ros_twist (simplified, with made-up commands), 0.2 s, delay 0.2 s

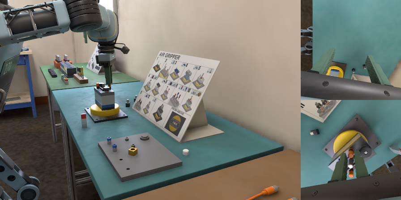R 476 16 151, 2 0 -100, -34 -94 0, 17. L 442 362 304, 0 0 -100, 99 17 0, 68. Base. Camera 359 -1083 381, 25 93 -28, 96 -27 -1

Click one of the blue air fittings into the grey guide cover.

right_twist: {linear: {x: -0.022, y: -0.175, z: 0.028}, angular: {x: 0.01, y: 0.04, z: -0.05}}
right_gripper: {position: 0.017}
left_twist: {linear: {x: 0.000, y: 0.000, z: 0.000}, angular: {x: 0.00, y: 0.00, z: 0.00}}
left_gripper: {position: 0.068}
cmd_vel: {linear: {x: 0.000, y: 0.000}, angular: {z: 0.00}}
